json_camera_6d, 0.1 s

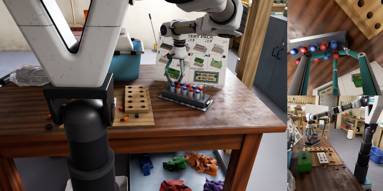R 175 -67 1220, 0 87 49, -29 -46 84, 22, tips 0 -16 198, 17 10 199, -14 8 199. Base. Camera 596, 0 -88 -47
{"arm": {"position": [0.175, -0.067, 1.220], "rotation": [-0.957, 0.144, -0.251, -0.289, -0.465, 0.837], "gripper": 0.022, "thumb": [0.000, -0.016, 0.198], "index": [0.017, 0.010, 0.199], "middle": [-0.014, 0.008, 0.199]}, "base": [0.000, 0.000, 0.000]}

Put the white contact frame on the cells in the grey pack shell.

{"arm": {"position": [0.174, -0.067, 1.220], "rotation": [-0.957, 0.144, -0.251, -0.289, -0.465, 0.837], "gripper": 0.030, "thumb": [0.000, -0.021, 0.199], "index": [0.019, 0.011, 0.200], "middle": [-0.019, 0.011, 0.200]}, "base": [0.000, 0.000, 0.000]}
